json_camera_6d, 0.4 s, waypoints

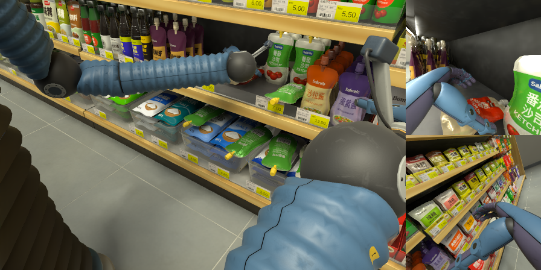R 291 -33 396, 33 -33 88, 94 18 -29, 116, tips 15 -27 139, 23 111 142, 6 111 142, -11 111 137. L 157 -250 1034, 49 8 87, 63 66 -42, 104, tips 14 18 141, 23 -101 143, 6 -101 142, -11 -102 137. Camera 866, -2 -81 -58
{"right": {"position": [0.291, -0.033, 0.396], "rotation": [0.067, -0.928, -0.366, 0.940, 0.182, -0.287], "gripper": 0.116, "thumb": [0.015, -0.027, 0.139], "index": [0.023, 0.111, 0.142], "middle": [0.006, 0.111, 0.142], "ring": [-0.011, 0.111, 0.137]}, "left": {"position": [0.157, -0.250, 1.034], "rotation": [0.603, -0.748, -0.276, 0.626, 0.659, -0.417], "gripper": 0.104, "thumb": [0.014, 0.018, 0.141], "index": [0.023, -0.101, 0.143], "middle": [0.006, -0.101, 0.142], "ring": [-0.011, -0.102, 0.137]}}

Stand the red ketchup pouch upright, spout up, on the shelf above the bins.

{"right": {"position": [0.291, -0.033, 0.395], "rotation": [0.066, -0.928, -0.367, 0.941, 0.181, -0.288], "gripper": 0.116, "thumb": [0.015, -0.027, 0.139], "index": [0.023, 0.111, 0.142], "middle": [0.006, 0.111, 0.142], "ring": [-0.011, 0.111, 0.137]}, "left": {"position": [0.162, -0.244, 1.048], "rotation": [0.629, -0.738, -0.243, 0.624, 0.666, -0.409], "gripper": 0.104, "thumb": [0.015, 0.017, 0.141], "index": [0.023, -0.101, 0.143], "middle": [0.006, -0.101, 0.142], "ring": [-0.010, -0.101, 0.138]}}
